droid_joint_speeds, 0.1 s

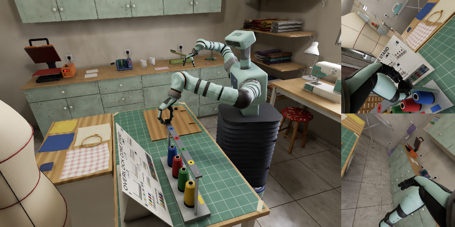R joints 138 116 -105 128 -130 103 -150, 400 -399 1142, 0 -1 -100, 91 -42 0, 81, tips 13 -10 103, 18 89 104, 3 90 105. L joints 85 88 -58 84 102 -106 77, 549 496 1120, -13 13 -98, -86 -51 4, 29, tips 19 -19 104, 20 -59 105, 6 -62 105. Torso joints 230. Base. Camera 488 1316 1607, 5 -88 -48, -100 -3 -4

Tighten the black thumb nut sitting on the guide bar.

[0.00, 0.00, 0.00, 0.00, 0.00, 0.00, 0.00, 0.00, 0.000, 0.000, 0.000, 0.000, 0.000, 0.000, 0.000, 0.000, 0.000, 0.28, -0.34, -0.30, -0.19, -0.01, -0.82, 0.64, 0.68, 0.007, -0.012, -0.008, 0.000, 0.000, 0.000, 0.000, 0.000, 0.000, 0.000, 0.000, 0.000, 0.00]
